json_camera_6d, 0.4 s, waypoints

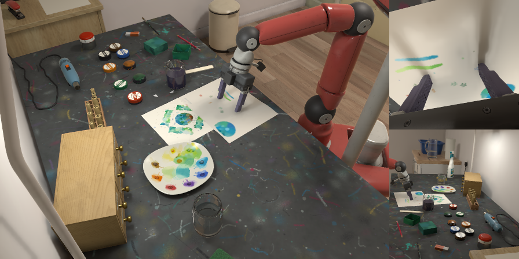R 119 -95 1120, -20 81 55, 61 54 -57, 79. Camera 1503, -3 -71 -71
{"arm": {"position": [0.119, -0.095, 1.120], "rotation": [0.764, -0.222, 0.606, 0.613, 0.545, -0.573], "gripper": 0.079}}

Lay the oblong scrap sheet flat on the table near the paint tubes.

{"arm": {"position": [0.181, 0.009, 1.016], "rotation": [0.785, -0.193, 0.588, 0.581, 0.560, -0.591], "gripper": 0.079}}
